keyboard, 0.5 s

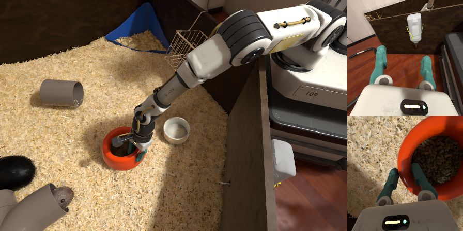R -92 649 294, -24 93 -28, -76 0 66, 25. L 614 371 131, -99 14 -2, 4 44 90, 72. Camera 742, 5 81 58, 100 -7 0

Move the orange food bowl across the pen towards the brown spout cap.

R> d4 r18 s5 x25
